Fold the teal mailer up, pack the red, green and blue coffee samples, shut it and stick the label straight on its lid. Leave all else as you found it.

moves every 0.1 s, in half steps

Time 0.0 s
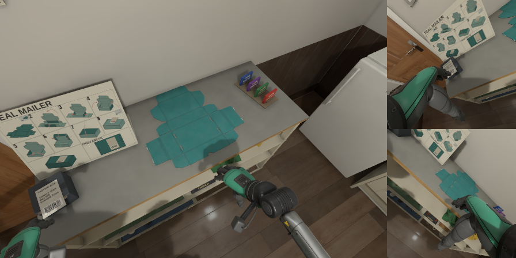C558 R531662289499600500441500581096t515488623i521606624m504606625r487607622l472604602e578607193 L410645250500600500558501419096t515512623i521394624m504394625r487393622l472396602e364615172

hold
R502492499e493480498 L502492499e501506504
R500478497e483440495 L502478496e503510507
R500460497503500500500e478404495 L502460496501500502500e507504509
R500446497e476388499 L502446496e512494506
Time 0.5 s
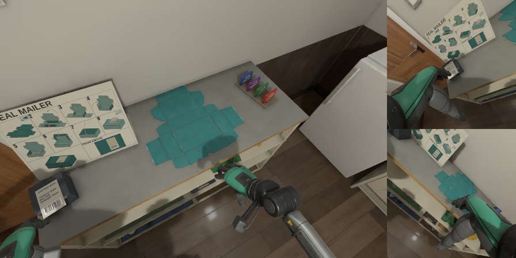C558 R531656289499600501441499581096t515488623i521606624m504606625r487607622l472604602e575597192 L410639250499600501558502419096t515512623i521394624m504394625r487393622l472396602e364617174

R503438498e474386500 L503440498e516488507
R502448499e481402505 L502448499e514484502
R498454501e489418506 L498454501e514480499
R498460501e495428509 L498460501e512480496
R498456501e493430508 L498458501e514480499
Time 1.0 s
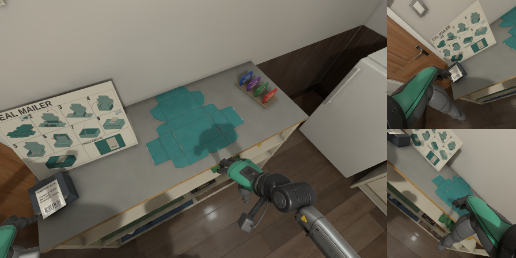C558 R531643289499600501441499581096t515488623i521606624m504606625r487607622l472604602e571573193 L411626250499600501558501419096t515512623i521394624m504394625r487393622l472396602e368612174

R500458500e493432508 L500462500e514482499
R498460501e493432511 L498462501e517486499
R498466501e493432513 L498468501e517492499
R498478501499500498500e494446515 L500480503499500498500e517504502
R498494501e497472512 L500498503e512516506
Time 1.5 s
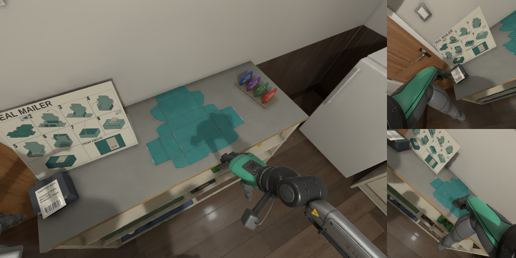C558 R531635289500600500441500581096t515488623i521606624m504606625r487607622l472604602e570557195 L411618250500600501558501419096t515512623i521394624m504394625r487393622l472396602e373609174

Re498494507 Le507516505
hold
L500496500
hold
hold
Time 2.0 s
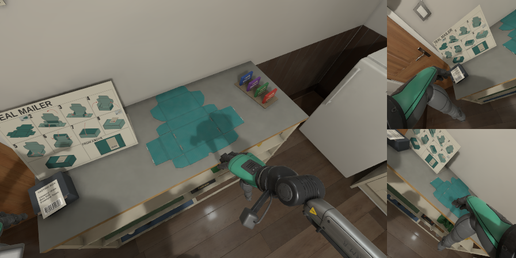C558 R531636289500600500441500581096t515488623i521606624m504606625r487607622l472604602e569556196 L410619251500600501558501419096t515512623i521394624m504394625r487393622l472396602e373611175

B500498500
B501493499
B501486498
B502479496
B503472495
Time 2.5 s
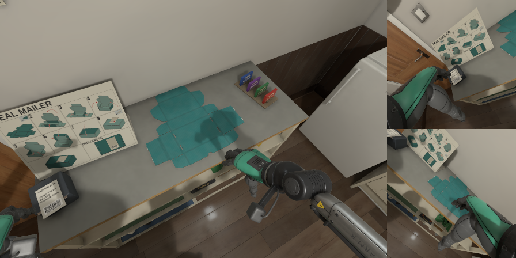C558 R536636292500600500442500581096t515488623i521606624m504606625r487607622l472604602e573556199 L415619255500600501558501418096t515512623i521394624m504394625r487393622l472396602e377611178

B504466494
B504461494
B504456493
B505452492
B505447491
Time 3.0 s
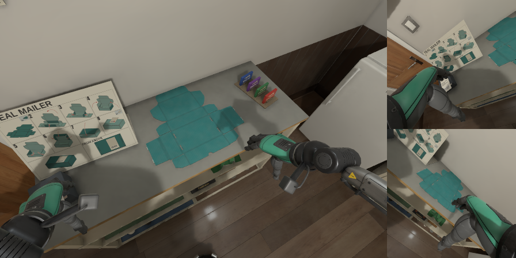C558 R556636305500600500444500583096t515488623i521606624m504606625r487607622l472604602e590556210 L434619271500600501556501417096t515512623i521394624m504394625r487393622l472396602e393611194

B506443490
B506440490
B506438490
B506436489
B506434489
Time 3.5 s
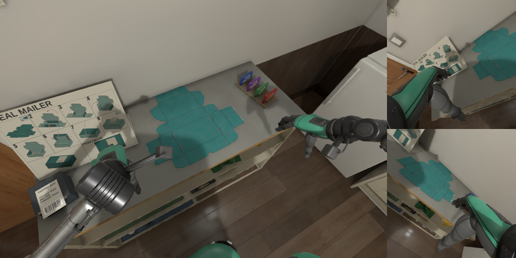C558 R585636323500600500447500585096t515488623i521606624m504606625r487607622l472604602e615556226 L463619293500600501553501415096t515512623i521394624m504394625r487393622l472396602e418611217

B506434489
B506434489
B506435489
B506436490
B506439490
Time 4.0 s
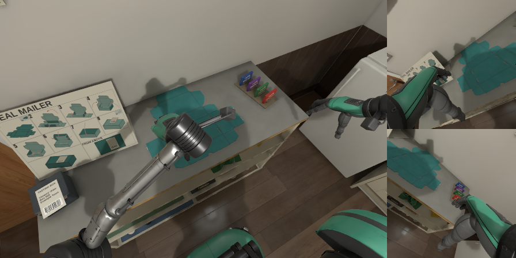C558 R617636341500600500450500587096t515488623i521606624m504606625r487607622l472604602e643556242 L493619315500600501549501413096t515512623i521394624m504394625r487393622l472396602e446611241

B506442490
B506446491
B505449492
B505454492
B504459493
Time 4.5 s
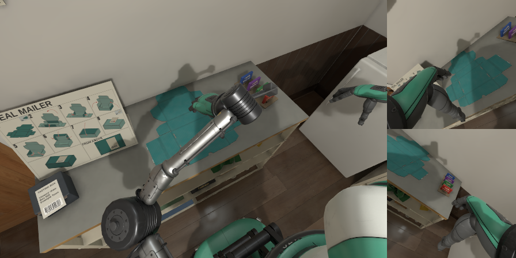C558 R643636354500600500453500588096t515488623i521606624m504606625r487607622l472604602e667556255 L518619332500600500547501412096t515512623i521394624m504394625r487393622l472396602e469611260

B504465494
B503471495
B502477496
B501483497
B501490499
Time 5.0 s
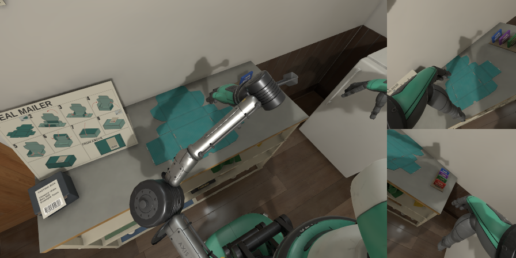C558 R655636360500600500454500589096t515488623i521606624m504606625r487607622l472604602e679556261 L530619340500600500545501411096t515512623i521394624m504394625r487393622l472396602e482611270

hold
hold
hold
hold
hold
